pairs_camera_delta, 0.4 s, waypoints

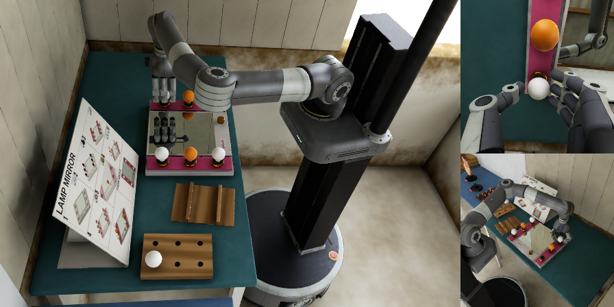R -252 -234 1531, -11 67 73, 13 74 -66, 49, tips 0 -36 176, 30 34 178, 0 36 179, -30 34 178. Base. Camera 1923, 11 -67 -73

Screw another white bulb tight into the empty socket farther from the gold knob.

position x=-2 y=+1 z=-2 rotation rx=+5.3 ry=-33.6 rz=-36.4 grip=-1 thumb thumb_x=+0 thumb_y=+1 thumb_z=+0 index index_x=+0 index_y=+0 index_z=+0 middle middle_x=+0 middle_y=-1 middle_z=+0 ring ring_x=+0 ring_y=+0 ring_z=+0 | base forward=+0 left=+0 turn_left=+0.0
